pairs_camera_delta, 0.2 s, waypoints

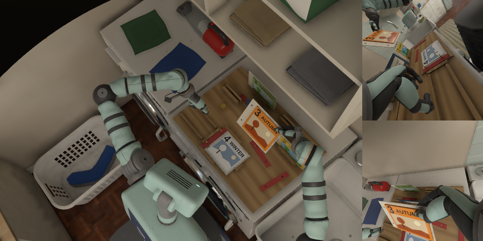R 353 31 1410, -70 -25 67, 71 -24 66, 0, tips 13 32 104, 18 45 105, 4 45 105. L 77 -44 1675, 13 36 92, -83 -46 30, 17, tips 14 -19 91, 14 -61 92, 5 -36 62. Base. Camera 2485, -13 -36 -92

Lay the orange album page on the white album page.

R: position x=-24 y=+19 z=+23 rotation rx=-7.5 ry=-8.7 rz=+4.5 grip=+1 thumb thumb_x=+2 thumb_y=+26 thumb_z=-13 index index_x=-2 index_y=-17 index_z=-9 middle middle_x=+0 middle_y=-10 middle_z=-5 | L: position x=+0 y=+0 z=+0 grip=+1 thumb thumb_x=+0 thumb_y=+1 thumb_z=+1 index index_x=-1 index_y=+0 index_z=+0 middle middle_x=+0 middle_y=+0 middle_z=+0 | base forward=+0 left=+0 turn_left=+0.0
